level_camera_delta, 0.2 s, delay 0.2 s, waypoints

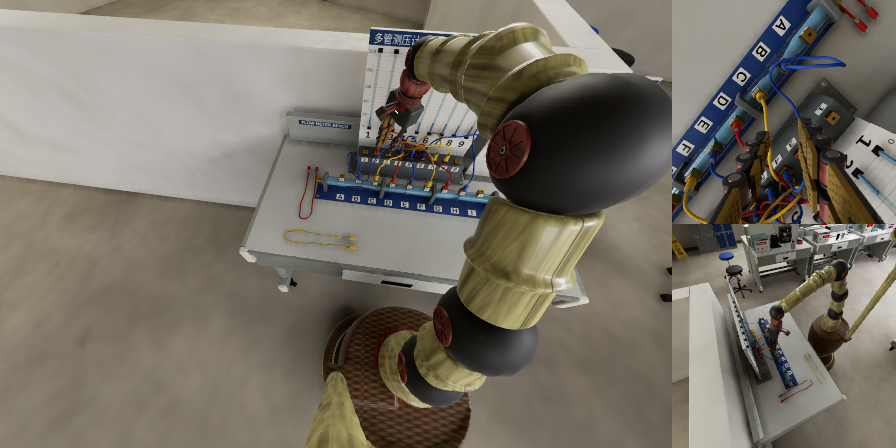R 169 516 600, -9 98 19, -55 -21 81, 30. Base. Camera 759, 0 87 50, 100 0 0

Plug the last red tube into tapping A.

R391545537499463490500 B501500500
